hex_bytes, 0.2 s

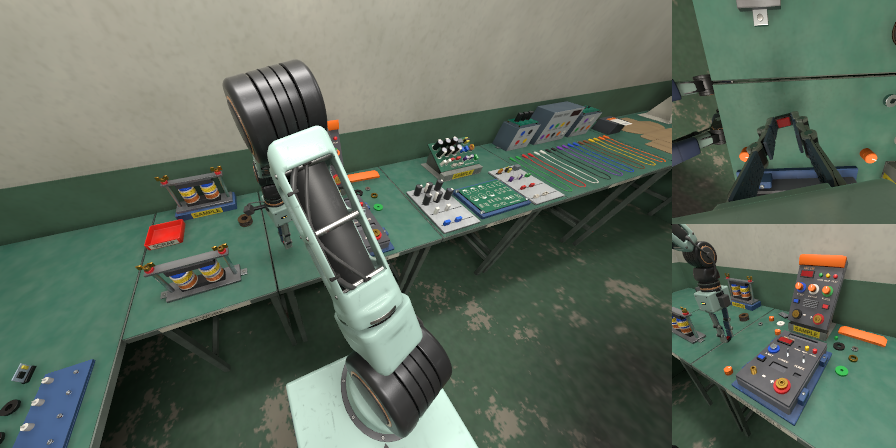R -177 609 507, 0 100 0, -54 0 84, 27. Base. Camera 682, 0 72 69, 100 0 0

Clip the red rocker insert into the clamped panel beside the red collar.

68278274C801805639E9E800800800
